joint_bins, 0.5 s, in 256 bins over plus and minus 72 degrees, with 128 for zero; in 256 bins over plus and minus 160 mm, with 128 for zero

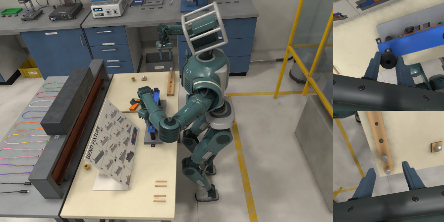R joints 130 92 -107 130 -75 109 -49, 286 -370 217, -1 0 -100, 100 0 -1, 54. L joints 112 62 -106 130 -80 87 37, 340 227 159, 0 1 -100, -50 -87 0, 30. Torso joints 401. Base. Camera 111 1160 1099, 10 -73 -67, -99 -6 -9

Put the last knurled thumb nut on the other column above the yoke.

128 128 128 128 128 128 128 125 126 127 127 128 125 126 128 1 128 128 128 128
